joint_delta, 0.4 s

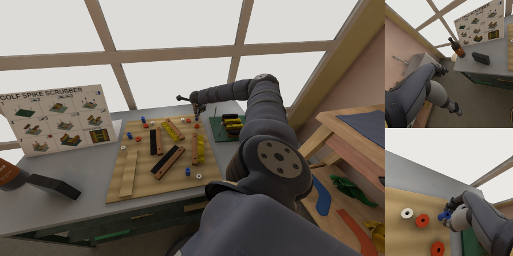R joints 95 77 -123 83 52 -58 94, 495 -627 52, 0 0 -100, 39 -92 0, 16, tips 15 30 125, 24 61 126, 6 61 125, -10 40 65, -22 39 59. L joints 4 118 36 118 110 -79 43, 401 303 462, 0 0 -100, -100 0 0, 96, tips 15 12 123, 21 -106 124, 4 -106 125, -13 -107 122, -28 -104 102. Torso joints 777. Base. Head -52 44. Camera 100 -65 604, 44 -57 -70, -79 -61 0

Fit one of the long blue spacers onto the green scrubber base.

R536533527528506445466484t501511498i498492497m500497499r500500495l501501496 L502499500501500499500500 B500500500
